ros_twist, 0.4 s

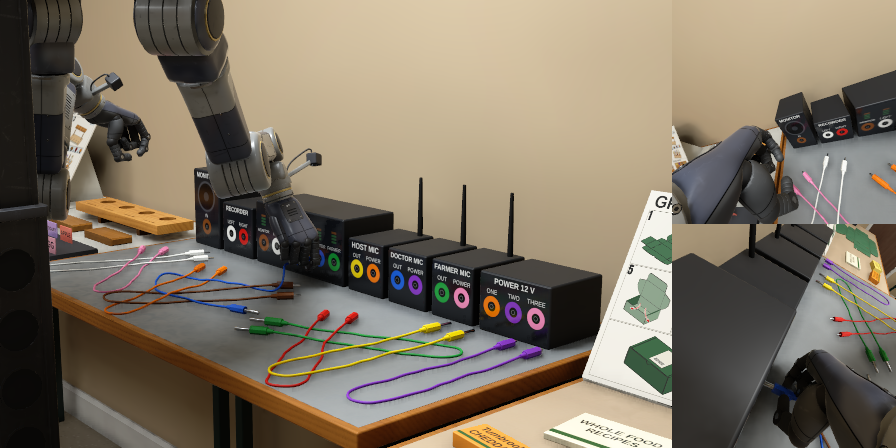R 502 61 34, 20 29 -94, -5 -95 -30, 0, tips 17 36 105, 19 57 107, 6 45 63, -10 42 56, -22 42 51. L 356 420 213, 21 -14 -97, -92 -36 -15, 12, tips 17 -28 106, 17 -66 108, 6 -43 74, -10 -40 66, -21 -39 60. Base. Camera -681 -1439 504, 63 75 -20, 76 -65 0

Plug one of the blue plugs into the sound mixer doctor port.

right_twist: {linear: {x: 0.035, y: 0.003, z: 0.002}, angular: {x: 0.00, y: 0.07, z: -0.22}}
right_gripper: {position: 0.000}
right_thumb: {thumb_x: 0.000, thumb_y: 0.000, thumb_z: 0.000}
right_index: {index_x: 0.000, index_y: 0.000, index_z: 0.000}
right_middle: {middle_x: 0.000, middle_y: 0.000, middle_z: 0.000}
right_ring: {ring_x: 0.000, ring_y: 0.000, ring_z: 0.000}
right_little: {little_x: 0.000, little_y: 0.000, little_z: 0.000}
left_twist: {linear: {x: -0.001, y: 0.000, z: 0.000}, angular: {x: 0.00, y: 0.00, z: 0.00}}
left_gripper: {position: 0.012}
left_thumb: {thumb_x: 0.000, thumb_y: 0.000, thumb_z: 0.000}
left_index: {index_x: 0.000, index_y: 0.000, index_z: 0.000}
left_middle: {middle_x: 0.000, middle_y: 0.000, middle_z: 0.000}
left_ring: {ring_x: 0.000, ring_y: 0.000, ring_z: 0.000}
left_little: {little_x: 0.000, little_y: 0.000, little_z: 0.000}
cmd_vel: {linear: {x: 0.000, y: 0.000}, angular: {z: 0.000}}
